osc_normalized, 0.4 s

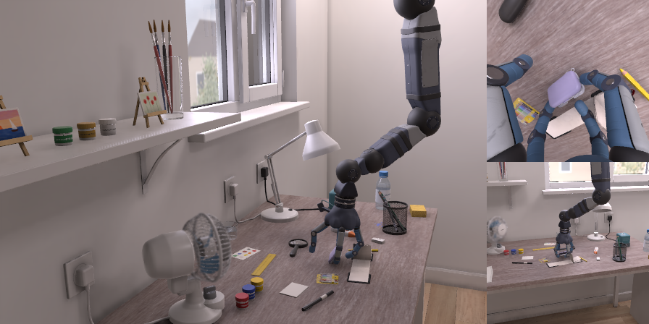R 127 167 27, 9 5 -99, -85 -52 -10, 89, tips 0 -77 143, 37 0 148, 0 28 142, -36 -4 150. Base. Camera -612 1349 599, 67 -71 -20, -73 -68 -3

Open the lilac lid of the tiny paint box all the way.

[0.022, 0.015, -0.050, -0.077, 0.140, 0.001, -0.18, 0.000, 0.000, 0.000, 0.000, 0.000, 0.000, 0.000, 0.000, 0.000, 0.000, 0.000, 0.000, 0.000, 0.000, 0.000]
